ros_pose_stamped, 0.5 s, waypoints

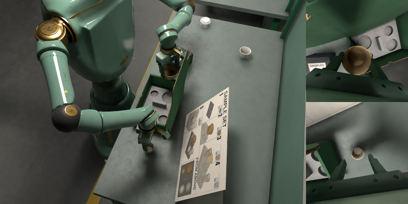R 436 -236 86, 0 0 -100, 28 -96 0, 66. L 341 96 159, 14 -5 -99, -35 -94 0, 75. Base. Camera 753 -651 1155, -32 46 -83, 84 55 -2
right_pose: {position: {x: 0.4362, y: -0.2360, z: 0.0856}, orientation: {x: -0.990, y: -0.142, z: 0.000, w: 0.001}}
right_gripper: {position: 0.0662}
left_pose: {position: {x: 0.3413, y: 0.0957, z: 0.1589}, orientation: {x: 0.981, y: -0.178, z: 0.073, w: 0.014}}
left_gripper: {position: 0.0754}
base: {forward: 0.0000, left: 0.0000, turn_left: 0.000}

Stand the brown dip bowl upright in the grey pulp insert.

right_pose: {position: {x: 0.4362, y: -0.2360, z: 0.0855}, orientation: {x: -0.990, y: -0.142, z: -0.001, w: 0.001}}
left_pose: {position: {x: 0.3761, y: 0.0481, z: 0.1049}, orientation: {x: 0.972, y: -0.218, z: 0.082, w: 0.022}}
left_gripper: {position: 0.0748}
base: {forward: -0.0001, left: 0.0002, turn_left: 0.000}
